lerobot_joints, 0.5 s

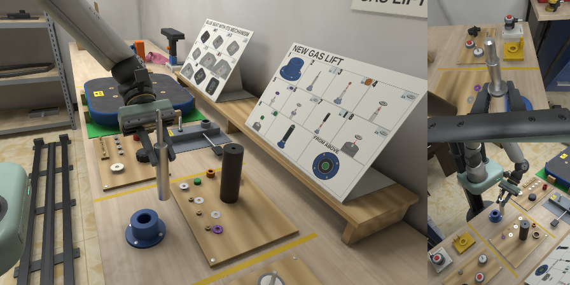R joints -5 14 5 127 -63 65 -43, 437 -115 946, 8 -79 -60, -100 -10 0, 27. Torso joints 431. Camera 314 -577 1257, 40 77 -50, 90 -44 4
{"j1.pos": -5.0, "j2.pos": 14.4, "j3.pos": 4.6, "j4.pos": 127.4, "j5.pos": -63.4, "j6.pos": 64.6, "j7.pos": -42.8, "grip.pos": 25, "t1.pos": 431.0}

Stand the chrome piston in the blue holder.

{"j1.pos": -4.4, "j2.pos": 10.7, "j3.pos": 3.6, "j4.pos": 137.2, "j5.pos": -66.8, "j6.pos": 61.0, "j7.pos": -37.3, "grip.pos": 0, "t1.pos": 431.1}
